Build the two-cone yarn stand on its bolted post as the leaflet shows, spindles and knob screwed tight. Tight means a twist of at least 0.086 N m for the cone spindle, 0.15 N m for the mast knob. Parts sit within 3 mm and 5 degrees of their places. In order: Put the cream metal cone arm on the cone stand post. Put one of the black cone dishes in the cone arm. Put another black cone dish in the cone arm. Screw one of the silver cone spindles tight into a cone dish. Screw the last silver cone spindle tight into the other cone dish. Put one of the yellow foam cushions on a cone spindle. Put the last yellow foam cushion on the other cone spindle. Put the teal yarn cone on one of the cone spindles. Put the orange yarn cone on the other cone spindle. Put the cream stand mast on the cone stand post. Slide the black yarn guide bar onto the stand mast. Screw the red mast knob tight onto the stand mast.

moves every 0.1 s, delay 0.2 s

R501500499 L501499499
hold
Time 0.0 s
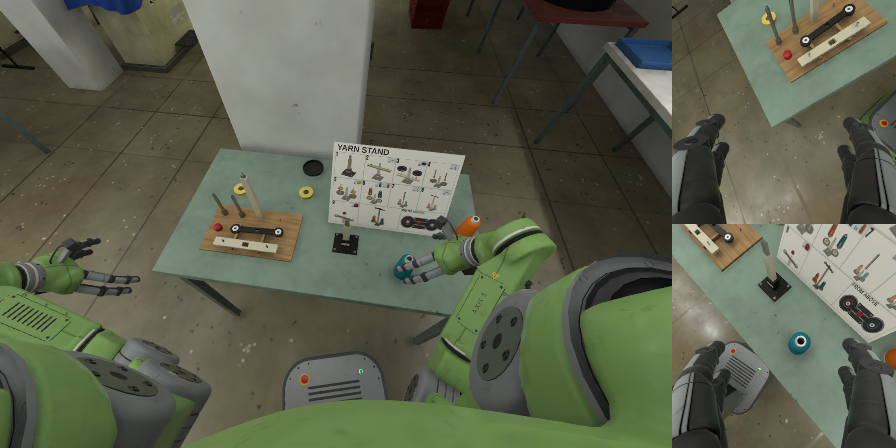C558 R556653320467589533577505564126t518426647i518574647m482574647r482426647e541634242 L357654317513585551575525439126t518574647i518426647m482426647r482574647e412633256

Re502505503 Le500499500
hold
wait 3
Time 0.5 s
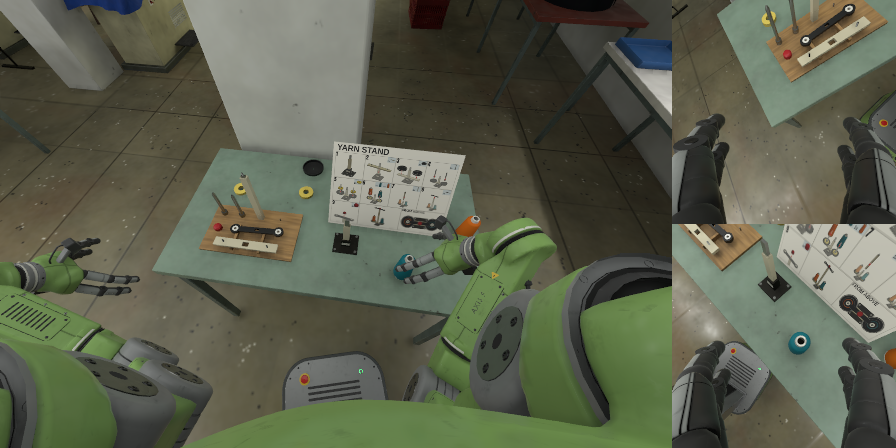C558 R556653320467589533577505564126t518426647i518574647m482574647r482426647e542636243 L357653317514585551575525439126t518574647i518426647m482426647r482574647e412632256

B502500493
B505499479
B509498461
B513497447
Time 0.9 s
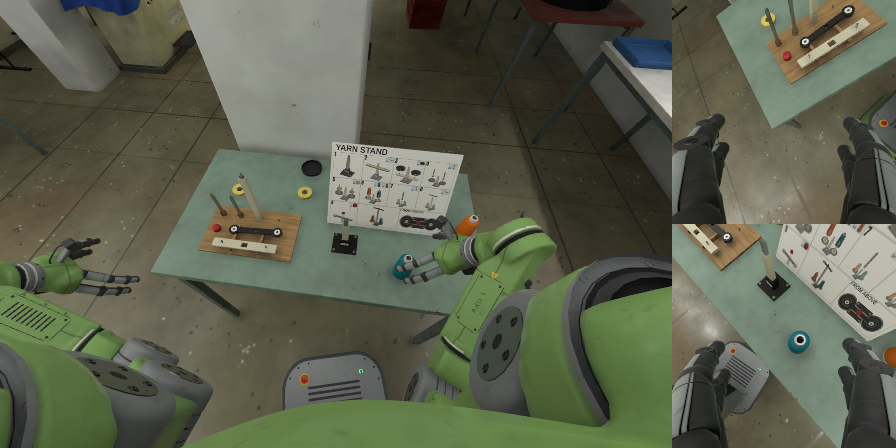C558 R556653320467589533577505564126t518426647i518574647m482574647r482426647e542636243 L357653318514585552575525439126t518574647i518426647m482426647r482574647e412632256

B515497440
B514497441
B512497448
B509498461
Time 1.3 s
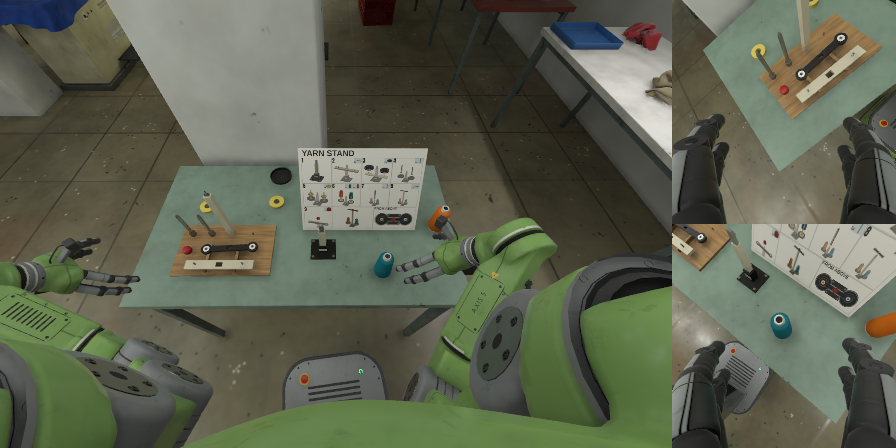C558 R556653320467589532577505564126t518426647i518574647m482574647r482426647e542635242 L357653317514585551575525439126t518574647i518426647m482426647r482574647e412632256

B505499479
hold
hold
hold
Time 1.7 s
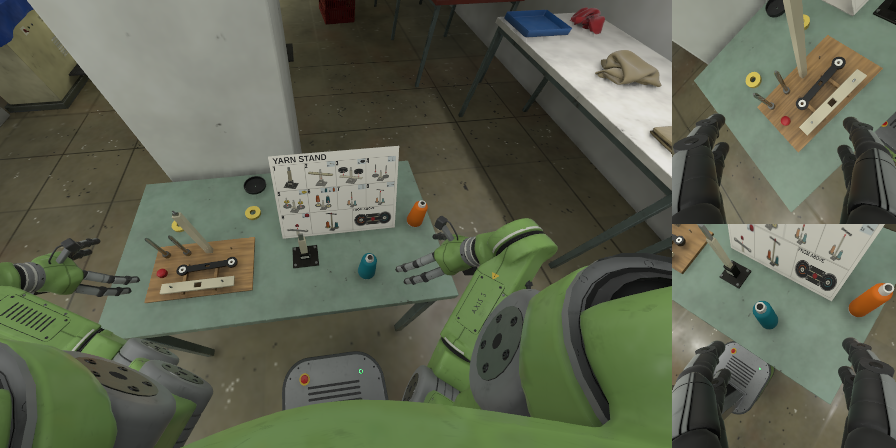C558 R556653319467589533577505564126t518426647i518574647m482574647r482426647e541635242 L356653317513585551575525439126t518574647i518426647m482426647r482574647e412632255

hold
hold
hold
hold
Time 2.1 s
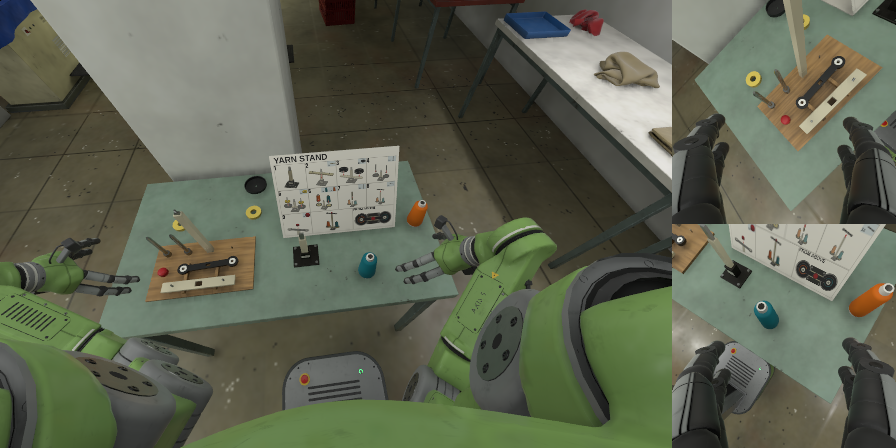C558 R556653320467589533577505564126t518426647i518574647m482574647r482426647e542636243 L357653317514585551575525439126t518574647i518426647m482426647r482574647e412632257

hold
hold
R501500499
R504501500500500498500
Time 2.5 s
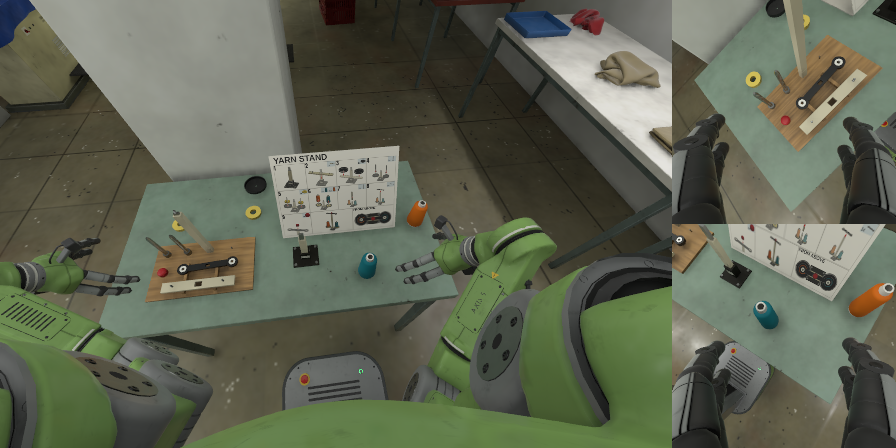C558 R556653320467589533577505564126t518426647i518574647m482574647r482426647e542636243 L357653317514585551575525439126t518574647i518426647m482426647r482574647e412632256

R508502502500500496500
R513503503500499493500
R518504504501499490500
R523504506501499487500e502500504
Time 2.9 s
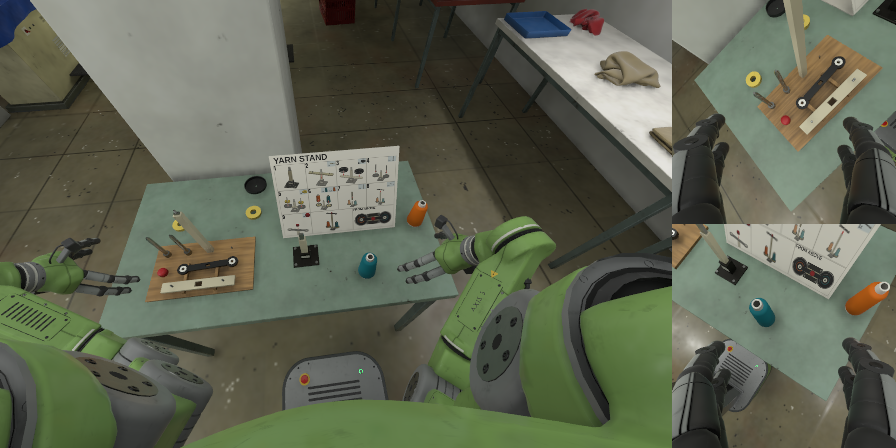C558 R559654321471590532577502564126t518426647i518574647m482574647r482426647e542636243 L357653317514585551575525439126t518574647i518426647m482426647r482574647e412632256

R528504507501499484500e503499504
R533502509501498481500e503499505
R537500511501497478500e504498505 Le500501500
R541495513502497476500e504499507
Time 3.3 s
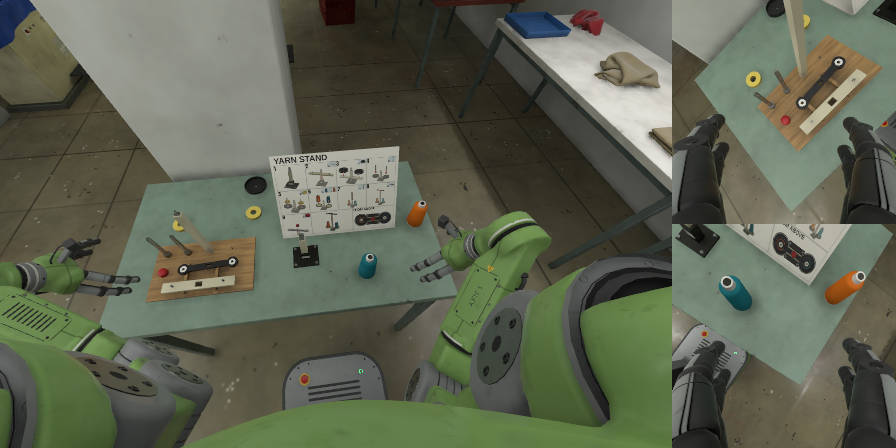C558 R569657323490594533574486565126t518426647i518574647m482574647r482426647e543636245 L357654317514585551575525439126t518574647i518426647m482426647r482574647e412633256

R544490515502497473500e504500507
R546483517502496470500e504499508
R547476520503495468500e504497507 Le500500500
R546467522503495466500e504498509
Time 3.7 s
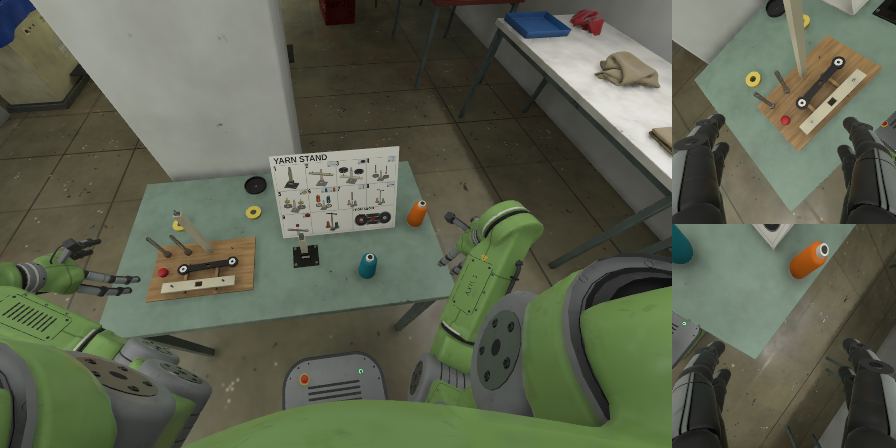C558 R588654330523591534560459569126t518426647i518574647m482574647r482426647e546636248 L357654317514585551575525439126t518574647i518426647m482426647r482574647e412633256

R543457524503494464500e504497509 Le500501500
R538447527503493462500e503498511
R531439529503492460500e502497510 Le500501500
R524431529502492458500e502496510 Le500502500
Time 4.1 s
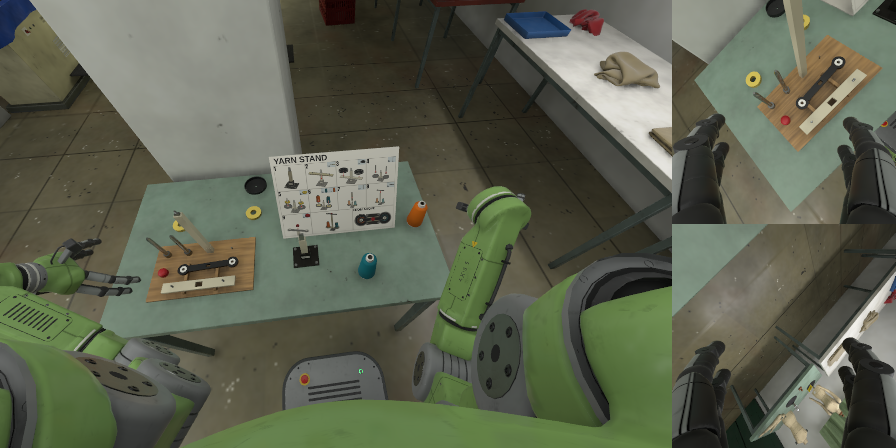C558 R609638340561569540526435571126t518426647i518574647m482574647r482426647e547635252 L357654317514585551575525439126t518574647i518426647m482426647r482574647e412633256

R519424526500492456500e502497511
R515420520497493453500e502496509 Le500501500
R512419514493496451500e502494507 Le500501500
R508420510488499448500e503493507 Le500502500
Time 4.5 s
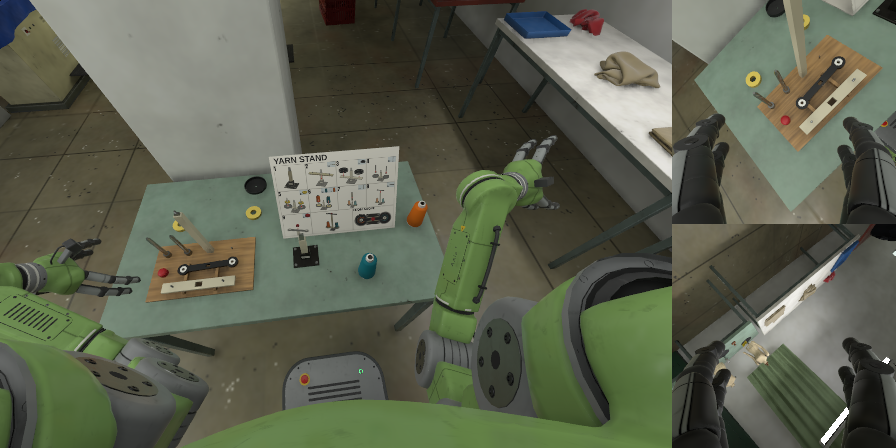C558 R619606352584523548476436572126t518426647i518574647m482574647r482426647e549633258 L357654317514585551575525439126t518574647i518426647m482426647r482574647e412634256

R501424509484502447500
R492432511480503447500
R482440518477504448500
R473450525476504448500
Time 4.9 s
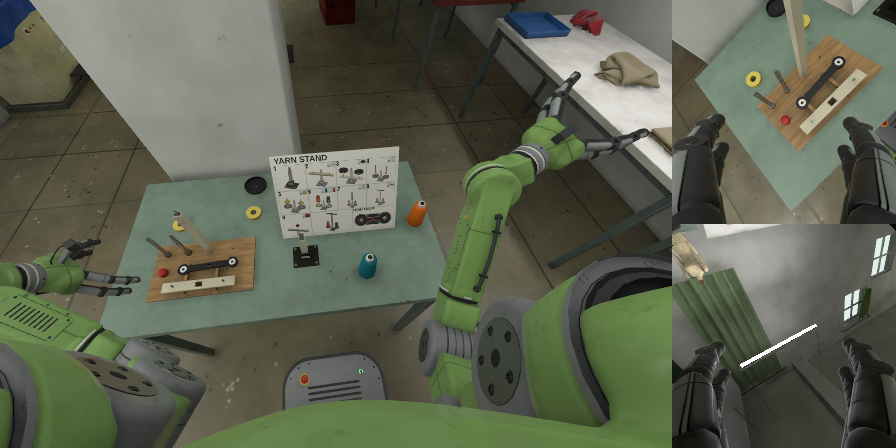C558 R620567358578464552443495582126t518426647i518574647m482574647r482426647e551630263 L357654317513585551575525439126t518574647i518426647m482426647r482574647e412634256

R467460530475503449500
R464471533474503451500
R463483535474503452500
R466495535474504453500e507483510
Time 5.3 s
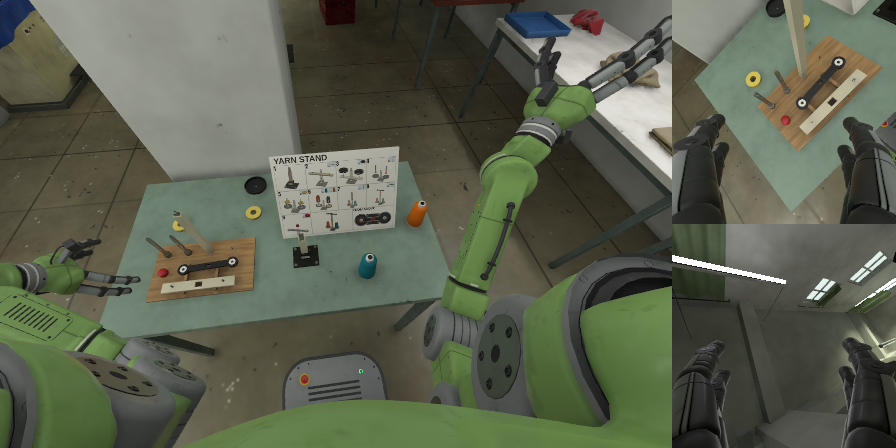C558 R606549372544441568471562573126t518426647i518574647m482574647r482426647e554625268 L357654317514585551575525439126t518574647i518426647m482426647r482574647e411634256

R471506533473504454500
R477518532472503457500
R483525529473502459500
R488530525474502461500
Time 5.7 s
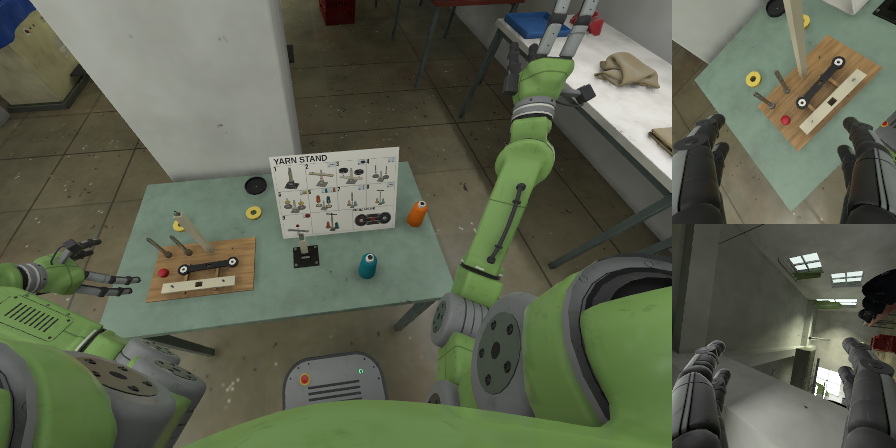C558 R593550386515451586520586546126t518426647i518574647m482574647r482426647e556620271 L357654317514585551575525439126t518574647i518426647m482426647r482574647e412634256

R493533519475501463500
R498534514475500466500
R503534509476499469500
R507533504477499472500e506484508 Le500501500
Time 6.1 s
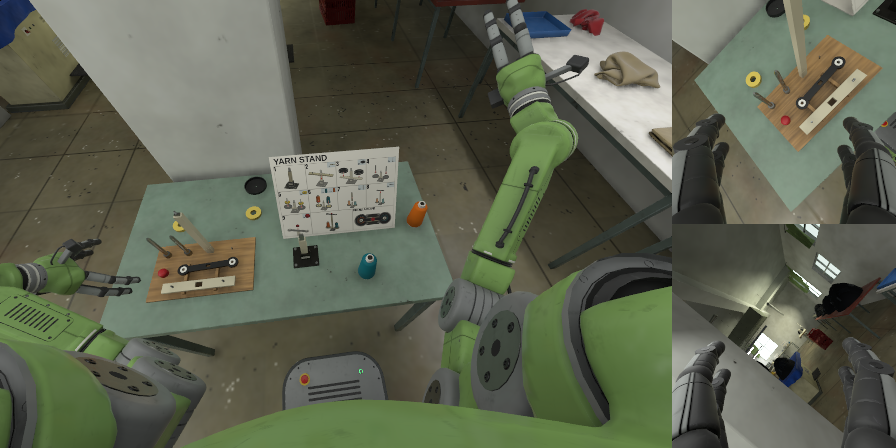C558 R587564397498484599568572513126t518426647i518574647m482574647r482426647e559615276 L357654317514585551575525439126t518574647i518426647m482426647r482574647e411634256

R510530500478499475500
R511528497480499477500
R513524494482499480500
R514521492483499482500
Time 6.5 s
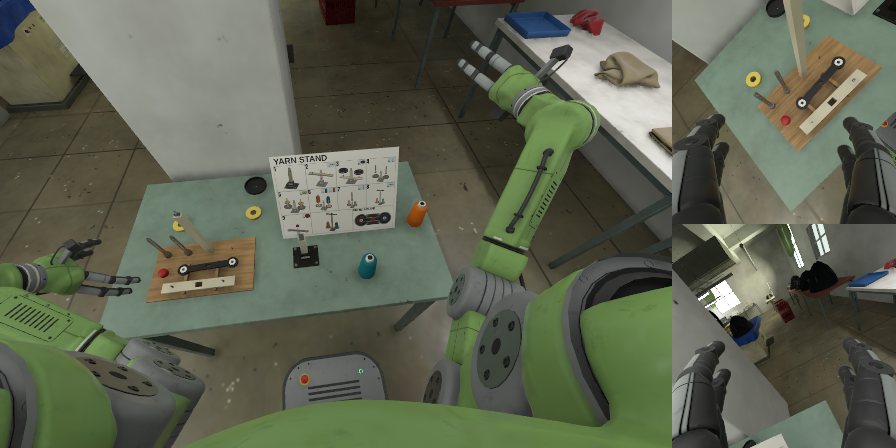C558 R590581399498522598593536494126t518426647i518574647m482574647r482426647e562609280 L357654317513585551575525439126t518574647i518426647m482426647r482574647e411634256

R514518491484499484500
R512514490486499487500
R511512490489499490500
R509509492491499492500
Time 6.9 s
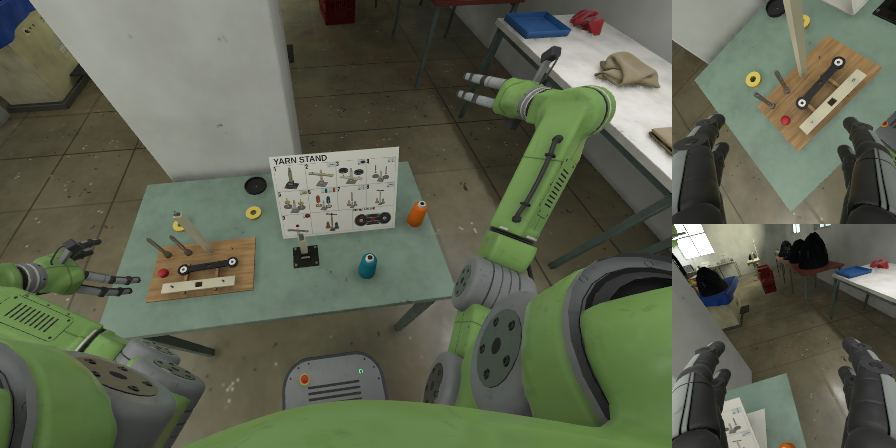C558 R596590395504544590599511490126t518426647i518574647m482574647r482426647e563605282 L357654317514585551575525439126t518574647i518426647m482426647r482574647e411634256

R507506494493500494500
R505503495496500496500
R503501497498500498500
hold
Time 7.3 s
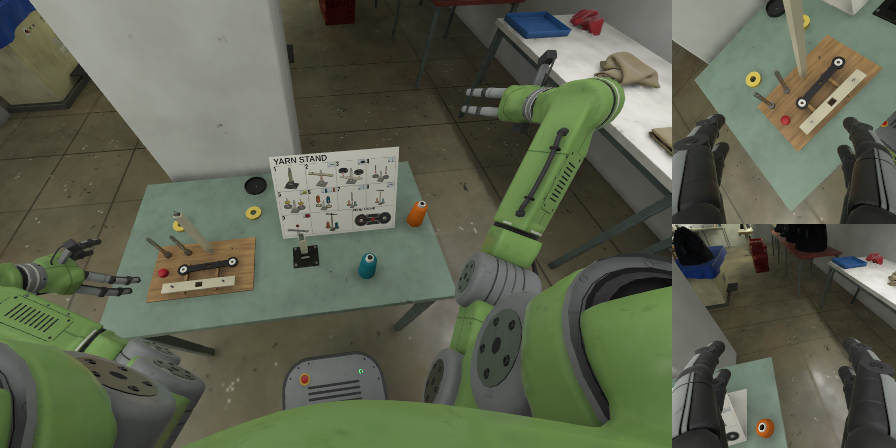C558 R599594393508552585599501490126t518426647i518574647m482574647r482426647e564604283 L357654317514585551575525439126t518574647i518426647m482426647r482574647e411634256

hold
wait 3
R501499498
hold
hold
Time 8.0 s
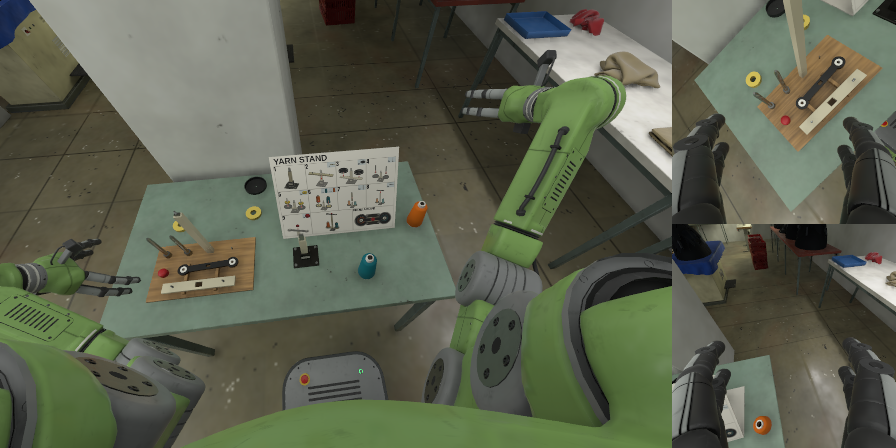C558 R599594393509553584599500490126t518426647i518574647m482574647r482426647e564603283 L357654317514585551575525439126t518574647i518426647m482426647r482574647e411634256

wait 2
L500501500499501501500
L498503500498501504500
L496505500497502507500
L494507501495503510500
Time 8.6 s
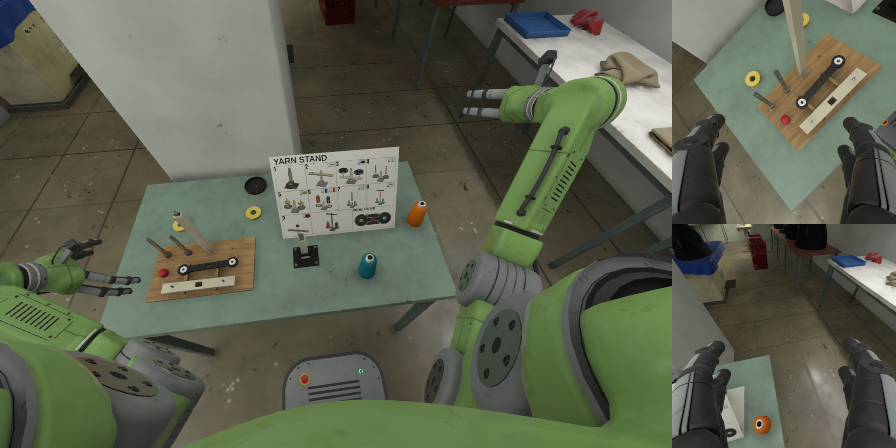C558 R600594392509553584599500490126t518426647i518574647m482574647r482426647e564603283 L356655317512586550574526438126t518574647i518426647m482426647r482574647e412634257

L493509502493505512500
L491510502492506515500
L488509503490507519500
L486507504489509522500
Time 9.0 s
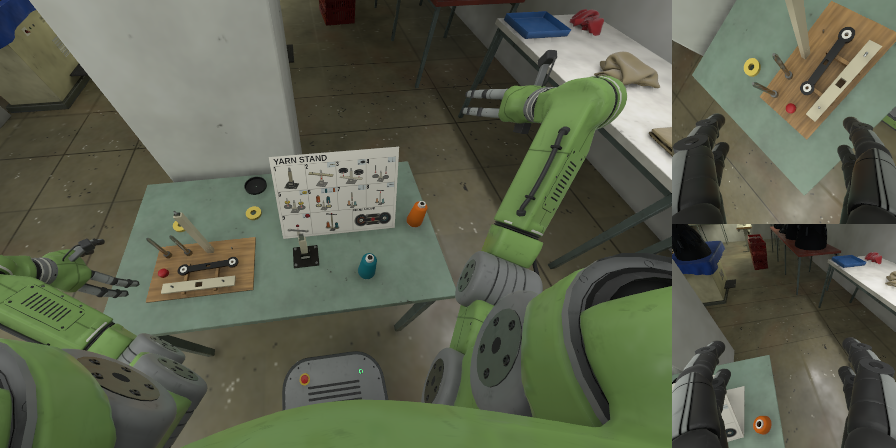C558 R600594392509553584599500490126t518426647i518574647m482574647r482426647e564603283 L352659318499591541564532431126t518574647i518426647m482426647r482574647e414635259

L484503505487511524500
L482499506486512527500
L482492509485514530500
L482484513483516532500
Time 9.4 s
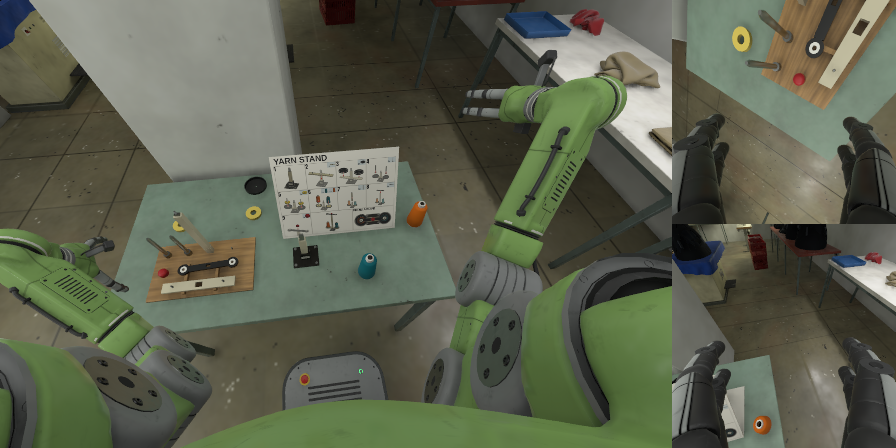C558 R600594392509553584599500490126t518426647i518574647m482574647r482426647e564603283 L344661320472592527539536416126t518574647i518426647m482426647r482574647e418636262

L483475516482517535500
L486466521482518537500
L490455525481519539500
L493443529481518541500
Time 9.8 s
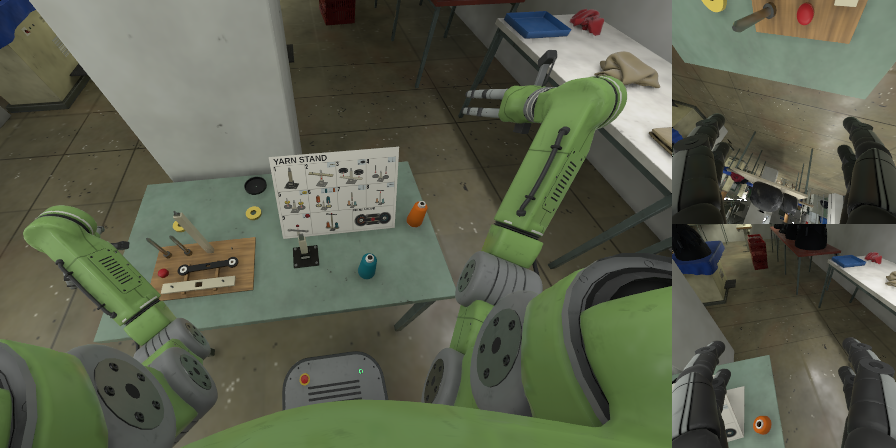C558 R600594392509553584599500490126t518426647i518574647m482574647r482426647e564603283 L336651327434574517500523403126t518574647i518426647m482426647r482574647e424638265

Re500501501 L499433532482517543500e515499504
L504424533483517544500
L510418532485515544500
R500500498 L515414530487513544500
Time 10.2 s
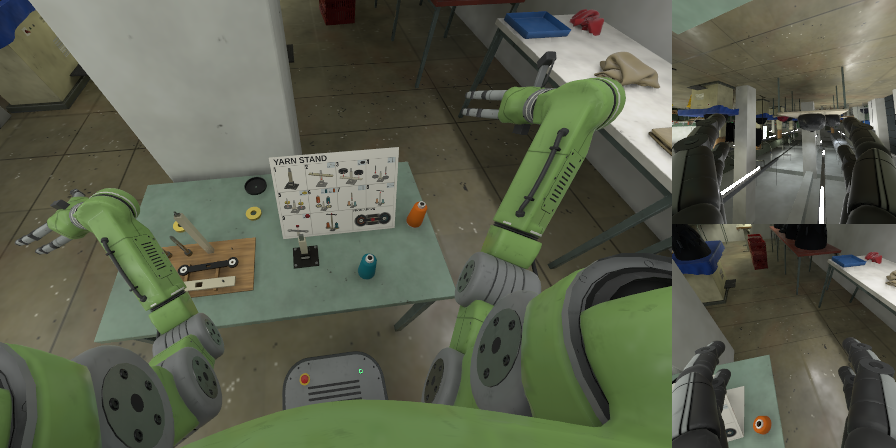C558 R599595392509553584599500490126t518426647i518574647m482574647r482426647e564604283 L334623341407528524471485405126t518574647i518426647m482426647r482574647e430638267

L519411527487512545500
L524412524488510544500
L529417522488509543500
L534424521487508543500
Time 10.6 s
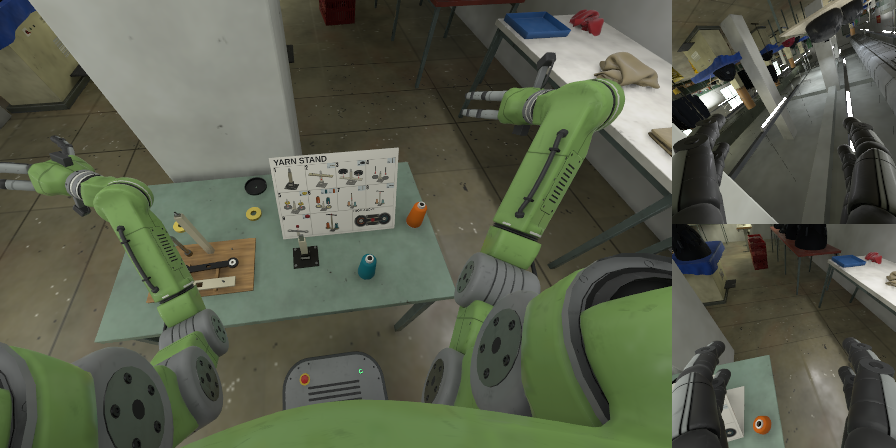C558 R599595392509553584599500490126t518426647i518574647m482574647r482426647e564604282 L340589353410480538474453415126t518574647i518426647m482426647r482574647e431638269

L539434520486508541500
L543445521484508540500
L545457522483507539500
L544471522481506538500
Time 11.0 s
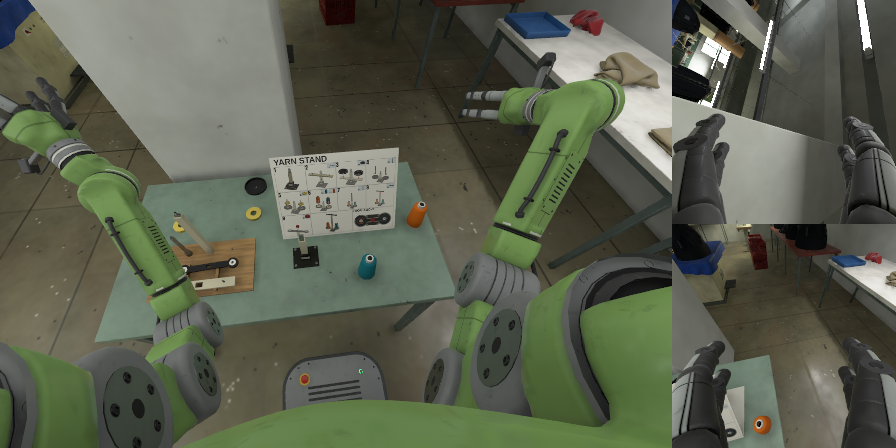C558 R599595392509553584599500490126t518426647i518574647m482574647r482426647e564604282 L357558363440443555502429429126t518574647i518426647m482426647r482574647e429636272

L542484523478505536500e493487502
L538497522477503534500e489496507
Re500497500 L530509522475502532500e489495506
L524516519475502530500e490491505
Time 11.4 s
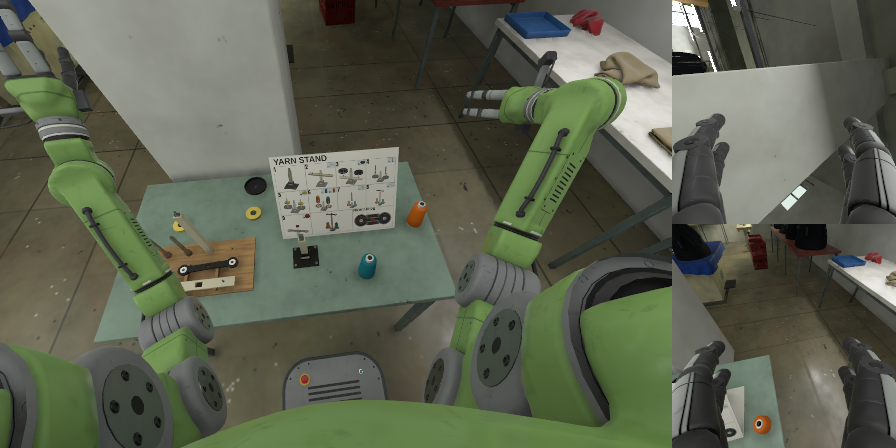C558 R599593392509553584599500490126t518426647i518574647m482574647r482426647e564604283 L379546376481441579544423454126t518574647i518426647m482426647r482574647e425628274

L516524515474501528500e491491504
L508529510474499526500
L501531505474498523500
L495534501474497521500
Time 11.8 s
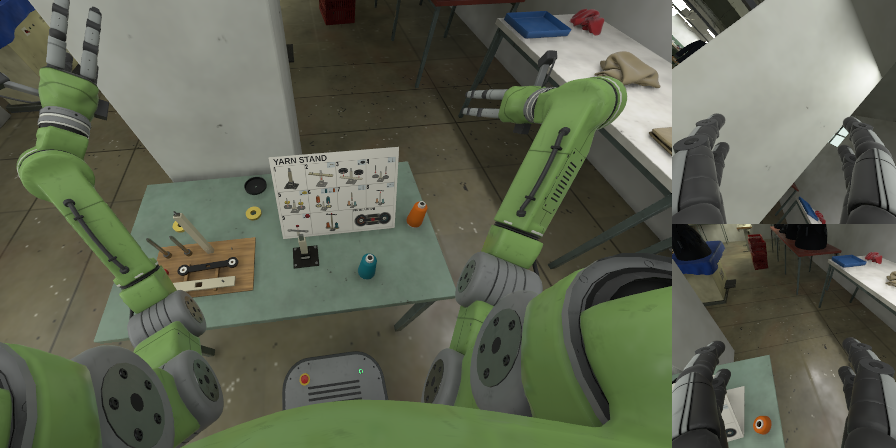C558 R599594392509553584599500490126t518426647i518574647m482574647r482426647e564603282 L388558384501471596575437480126t518574647i518426647m482426647r482574647e422625275

L490534497475496519500
L486532492476496517500
L483530488477495516500
L481527485478495514500
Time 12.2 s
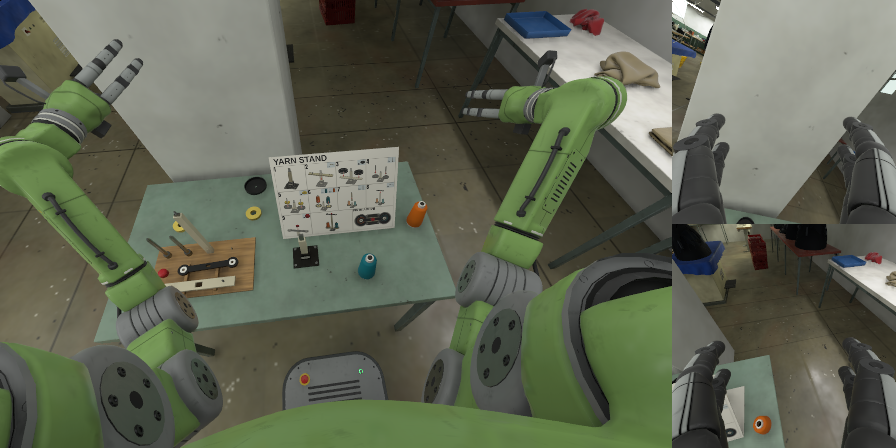C558 R599594392509553584599500490126t518426647i518574647m482574647r482426647e564603282 L385572384500503600590456502126t518574647i518426647m482426647r482574647e420623276

L480524483480495512500
L481520482482494510500
L482517482484494509500
L484514482485495508500
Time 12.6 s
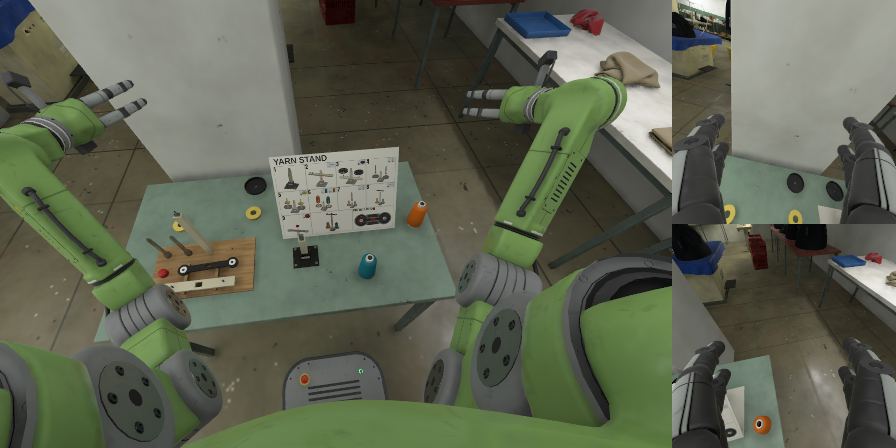C558 R600594392509553584599500490126t518426647i518574647m482574647r482426647e564603282 L376585378488532594596479519126t518574647i518426647m482426647r482574647e418619276

L486511483487496506500e495496503
L488508485490496505500e496497503
L490506488492497504500e497497502
L494503491494498502500e498497501
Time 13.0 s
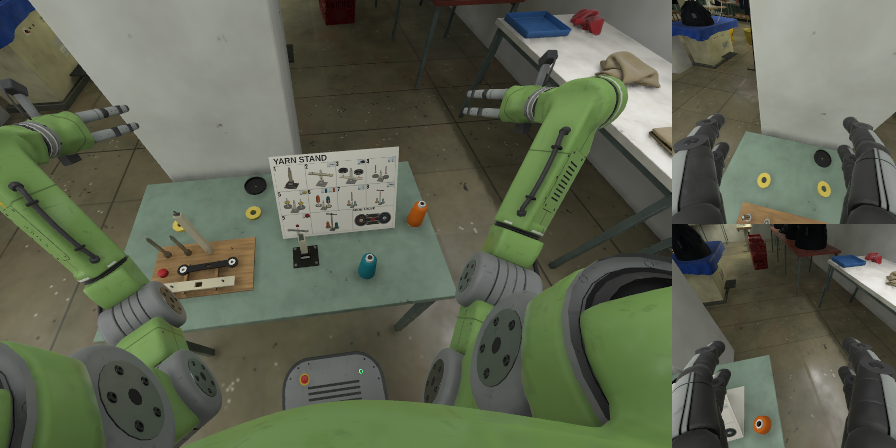C558 R599593392509553584599500490126t518426647i518574647m482574647r482426647e564603282 L369591370478548585596494528126t518574647i518426647m482426647r482574647e417617276

L496502494497499501500e499498501
Le499499500
hold
hold
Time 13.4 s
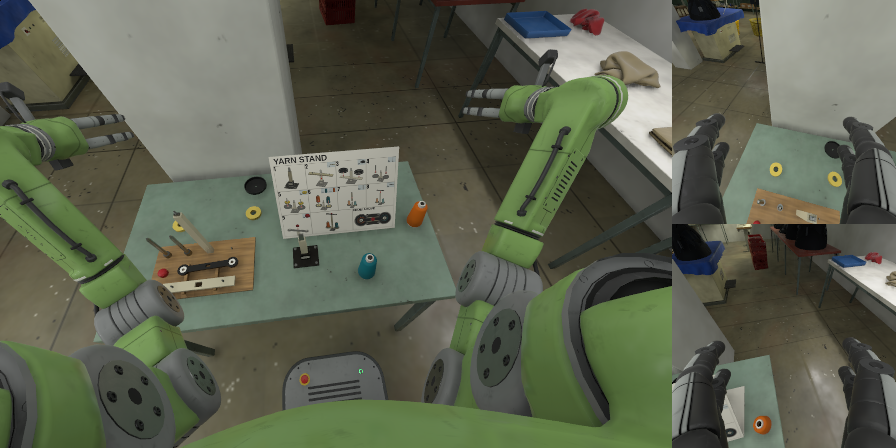C558 R600594392509553584599500490126t518426647i518574647m482574647r482426647e564603282 L366593367474553581595500531126t518574647i518426647m482426647r482574647e416616276

hold
hold
L501499498
hold
L501499498
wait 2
L503501496498503500500t500498500i500502500m500502500r500498500
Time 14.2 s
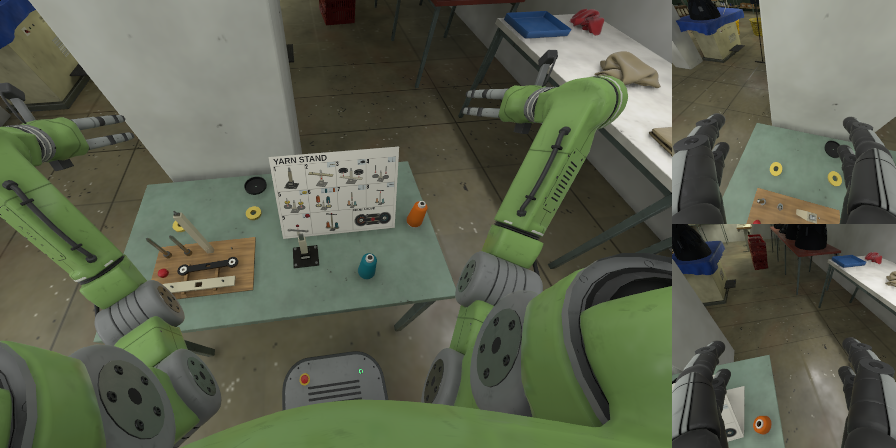C558 R599594392509553584599500490126t518426647i518574647m482574647r482426647e564603282 L366593367474553581595500531126t518574647i518426647m482426647r482574647e416616276

L506503493496507499500t500493500i500507500m500507500r500493500
L509507489494511498500t500488500i500512500m500512500r500488500
L511511486491515498500t500489500i500511500m500511500r500489500
L514515484489519499500t500492500i500511500m500511500r500489500
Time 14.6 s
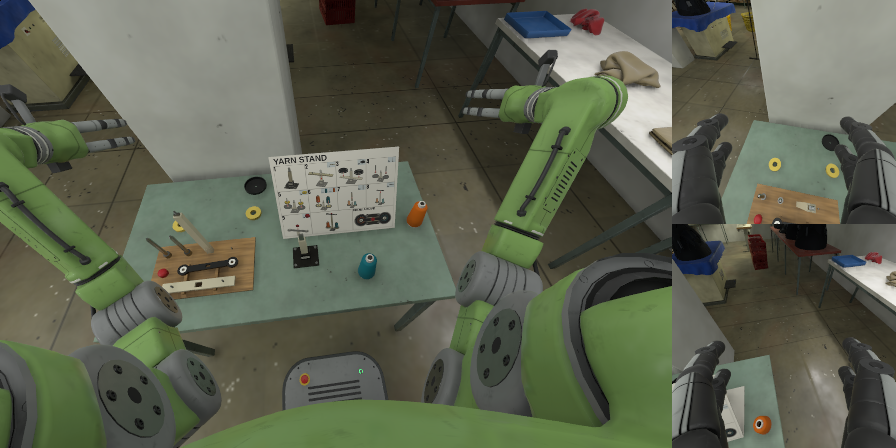C558 R599594392509553584599500490126t518426647i518574647m482574647r482426647e564603282 L368594365480556580597500524122t518569647i518431647m482431647r482569647e416616276

L516518482488521499500t500494500i500511500m500511500r500489500
L518521481487523500500t500495500i500511500m500511500r500489500
L518523481487523500500t500495500i500511500m500511500r500489500
L519525482487523501500t500493500i500511500m500511500r500489500
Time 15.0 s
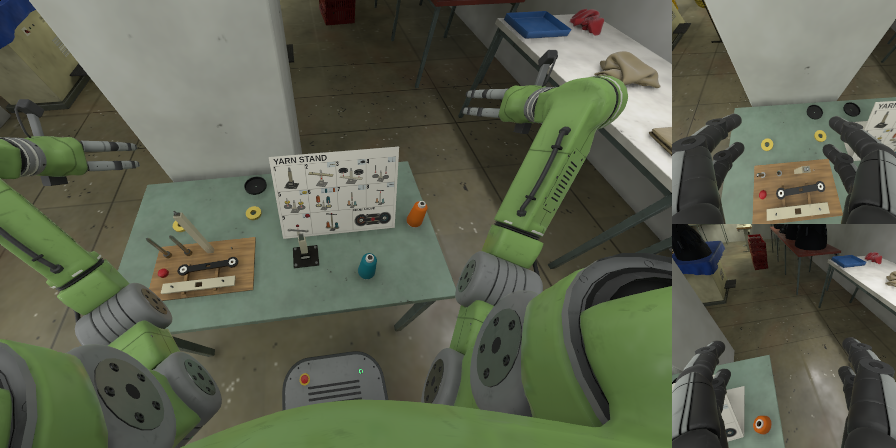C558 R600594392509553584599500490126t518426647i518574647m482574647r482426647e564603283 L375602358502569572600501496095t518557647i518446647m482446647r482554647e414613274

L519526483487522503500t500492500i500511500m500511500r500489500
L518527483488522504500t500491500i500511500m500511500r500489500
L518528483488522504500t500491500i500512500m500512500r500488500
L518529483489521505500t500491500i500512500m500511500r500488500
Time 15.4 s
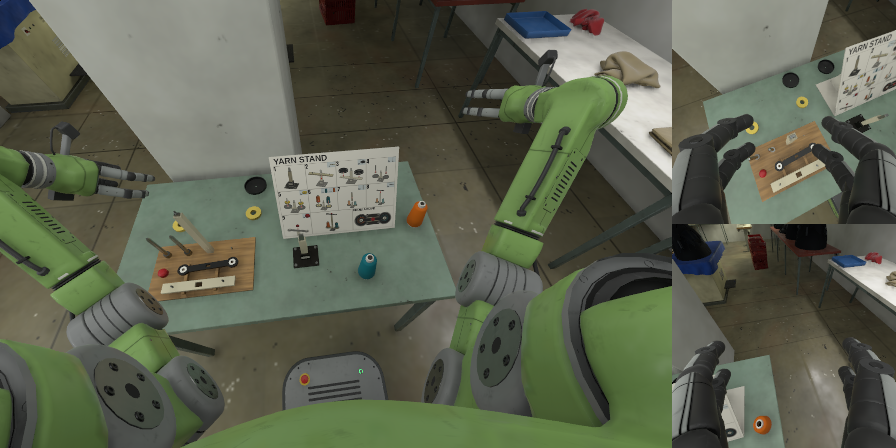C558 R600594392509553584599500490126t518426647i518574647m482574647r482426647e564603282 L383613350520581555593501464073t518548647i518459647m482459647r482541647e414609273

L518530483490521506500t500491500i500505500m500505500r500495500
L519532484490520507500t500488500i500504500m500504500r500496500
L518533484491520508500t500498499i500505499m500505499r500495499
Re500501501 L518534484491520508500t500491498i500517496m500517496r500483496e518499493
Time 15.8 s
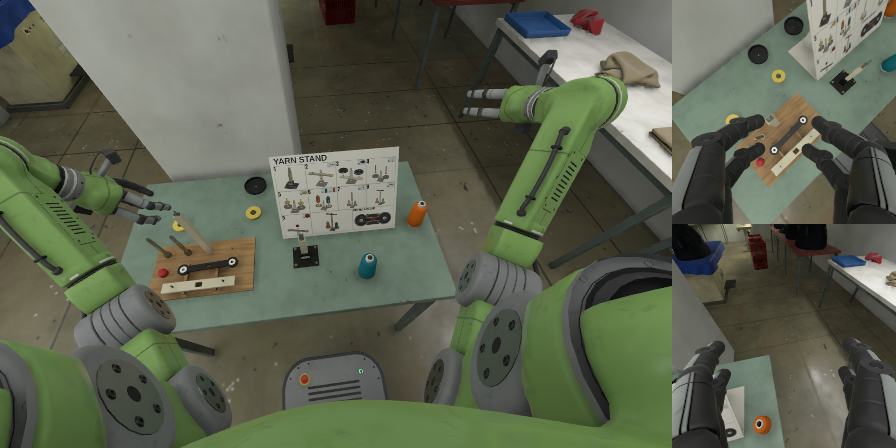C558 R600594392509553584599500490126t518426647i518574647m482574647r482426647e564603282 L391627342527590534577501436050t518536647i518470647m482470647r482530647e419608271

L518535484492519508500t500495500i500501500m500501500r500499500e518504494
L517536485494518508500t500492499i500506498m500506498r500494498e518512493
L516538485495517508500t500499501i500492502m500493502r500508502e518515490
L515538486495517509500i500494501r500506501e518515488
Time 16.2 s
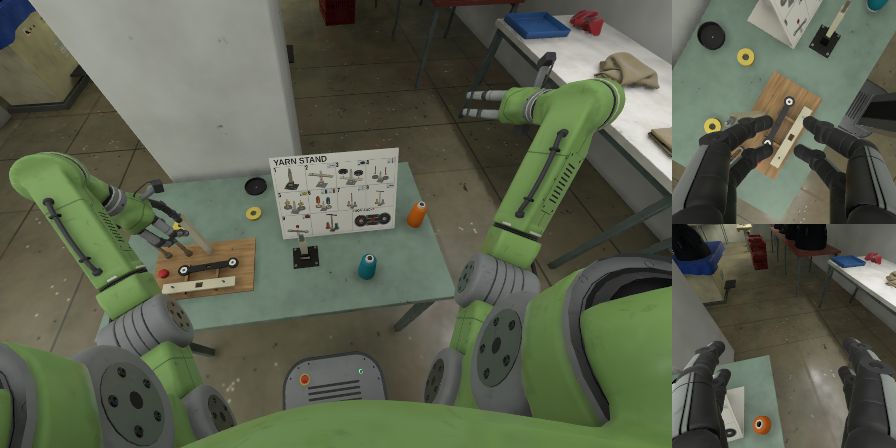C558 R599595392509553584599500490126t518426647i518574647m482574647r482426647e564604283 L398643335522596515555501417033t518527646i518479646m482478646r482521646e426609268

Re500496498 L515539486496517509500m500494501e518517488
L515542486497516508500
L514543487497515508500
L512545489498513507500
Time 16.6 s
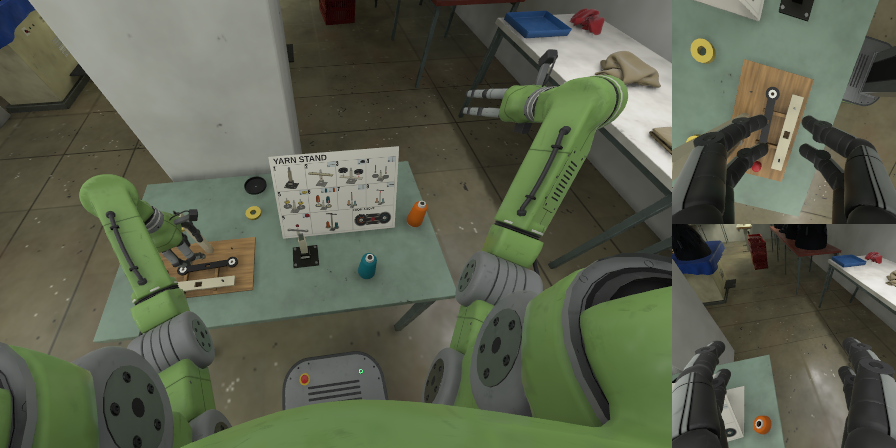C558 R599594392509553584599500490126t518426647i518574647m482574647r482426647e564603283 L404660329512599505532501405038t518527647i518473646m482473647r482527646e434616263

L510544491499510506500
L507539493500507505500
L505533495500505503500
L502526496500503501500
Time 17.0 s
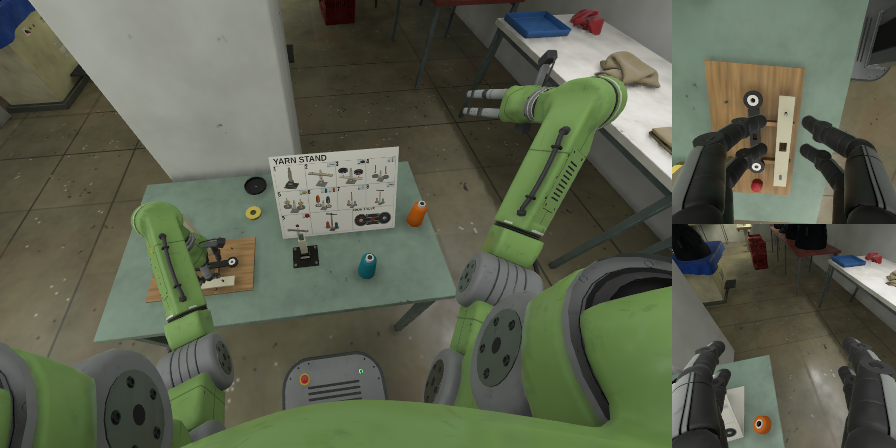C558 R599594392509553584599500490126t518426647i518574647m482574647r482426647e564603282 L409679325502600500515500401039t518527647i518473646m482473646r482527646e440627256

L501520497
L500510499
L500502499
L500500499
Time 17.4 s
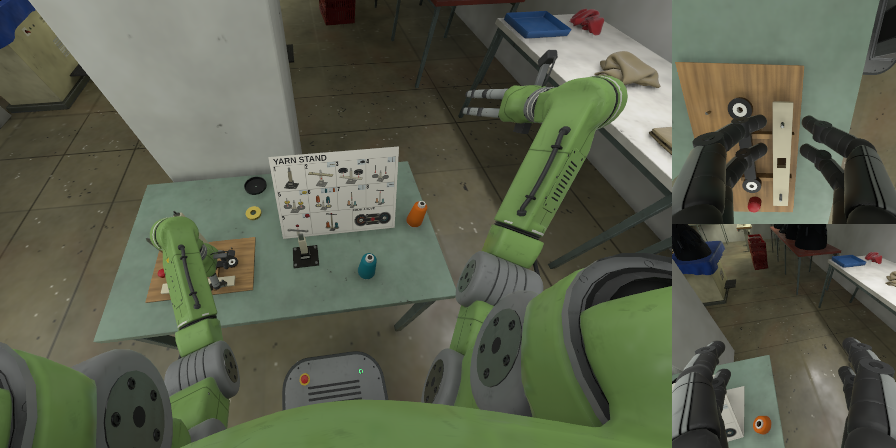C558 R599594392509553584599500490126t518426647i518574647m482574647r482426647e564603282 L410690324501600500511500401039t518527647i518473646m482473646r482527646e442632254

hold
L500500499
L500505499
L500512499
L500518499
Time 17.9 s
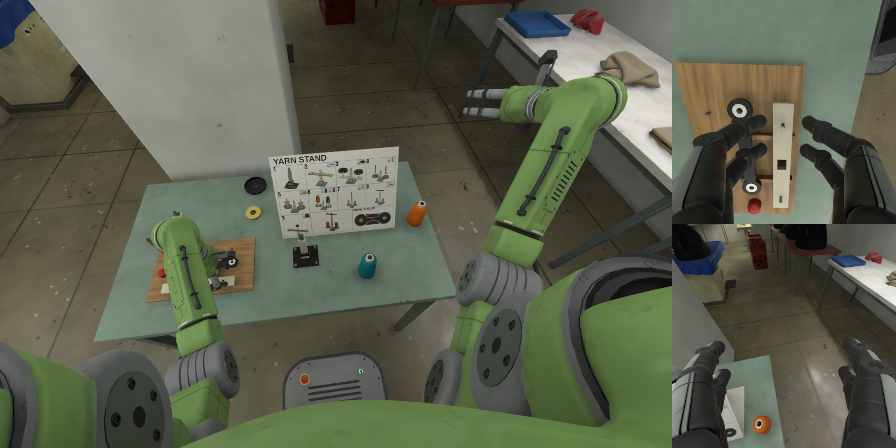C558 R599594392509553584599500490126t518426647i518574647m482574647r482426647e564603282 L410691324500600500511500401039t518527647i518473646m482473646r482527646e442633254

L500521499500501501500
L500520499
L500517499
L500513499
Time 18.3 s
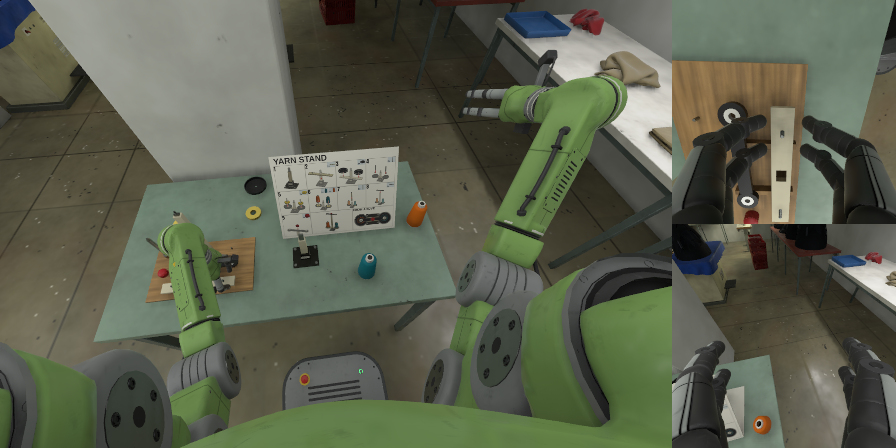C558 R599594392509553584599500490126t518426647i518574647m482574647r482426647e564603282 L410698324500600500511500401039t518527647i518473646m482473646r482527646e442634254

L500509499
hold
hold
hold
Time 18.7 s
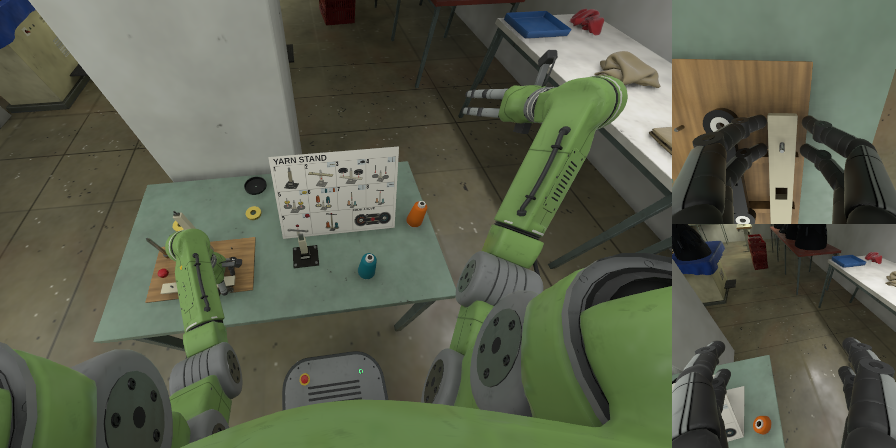C558 R599594392509553584599500490126t518426647i518574647m482574647r482426647e564603282 L410704324500600500510500401039t518527647i518473646m482473646r482527646e442636254

L499500499t500494500i500505500m500504500r500495500
hold
Lt500494500i500505500m500504500r500495500
Li500504500m500504500r500496500
Lt500496499i500505499m500505499r500496499
